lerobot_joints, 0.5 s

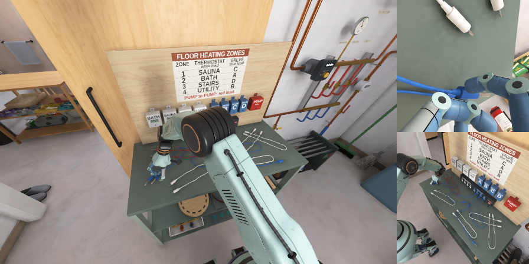R joints -20 44 82 26 59 -126, 463 284 42, -29 34 -90, -57 69 45, 21, tips 0 28 100, 13 4 134, -13 4 133. Torso joints 277. Base. Camera 53 187 685, 72 -21 -66, -28 -96 0
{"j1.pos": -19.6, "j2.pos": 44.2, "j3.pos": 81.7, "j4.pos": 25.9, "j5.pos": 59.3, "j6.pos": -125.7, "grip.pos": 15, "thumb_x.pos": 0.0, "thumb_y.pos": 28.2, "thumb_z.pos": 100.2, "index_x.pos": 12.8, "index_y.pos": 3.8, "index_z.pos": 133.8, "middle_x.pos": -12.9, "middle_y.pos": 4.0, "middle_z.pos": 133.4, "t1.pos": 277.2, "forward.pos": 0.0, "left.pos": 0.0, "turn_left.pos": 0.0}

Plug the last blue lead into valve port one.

{"j1.pos": -11.7, "j2.pos": 36.4, "j3.pos": 88.8, "j4.pos": 29.9, "j5.pos": 53.4, "j6.pos": -112.8, "grip.pos": 4, "thumb_x.pos": 0.0, "thumb_y.pos": 28.2, "thumb_z.pos": 100.2, "index_x.pos": 2.7, "index_y.pos": 2.4, "index_z.pos": 128.7, "middle_x.pos": -2.8, "middle_y.pos": 1.9, "middle_z.pos": 127.5, "t1.pos": 277.2, "forward.pos": -0.1, "left.pos": 0.0, "turn_left.pos": 0.0}
